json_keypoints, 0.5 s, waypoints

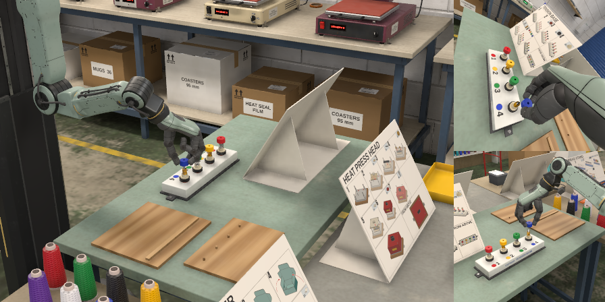R 475 117 118, 1 -1 -100, 61 79 0, 19, tips 20 36 149, 31 74 150, 8 74 150, -13 52 67. Base. Camera 1587 -1248 988, -52 74 -43, 82 57 -2
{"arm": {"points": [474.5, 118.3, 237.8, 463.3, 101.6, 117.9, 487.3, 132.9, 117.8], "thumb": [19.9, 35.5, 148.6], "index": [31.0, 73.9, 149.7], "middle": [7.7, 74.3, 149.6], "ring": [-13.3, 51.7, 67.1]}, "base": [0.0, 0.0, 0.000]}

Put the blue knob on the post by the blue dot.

{"arm": {"points": [465.3, 125.7, 232.3, 458.1, 116.1, 112.3, 472.2, 136.1, 112.3], "thumb": [19.9, 44.2, 146.6], "index": [30.7, 70.9, 148.8], "middle": [7.6, 69.6, 147.7], "ring": [-13.3, 51.8, 67.1]}, "base": [0.1, -0.1, 0.000]}
